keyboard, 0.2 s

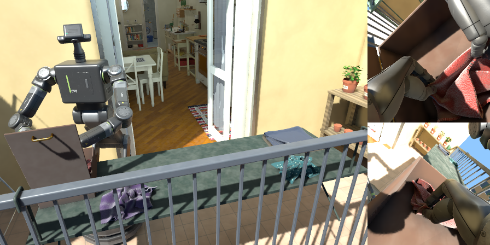R -642 817 1240, 25 97 8, 92 -26 28, 5, tips 13 30 125, 19 50 126, 5 50 127, -13 48 122, -28 49 110. L -594 819 1082, 31 95 10, 91 -32 28, 4, tips 16 -30 125, 23 -49 125, 6 -50 126, -13 -48 122, -27 -49 109. Base. Camera 1623, -2 42 91, 100 4 0

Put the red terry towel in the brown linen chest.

R> a4 f2 s1 x5 L> a4 f2 s1 x4
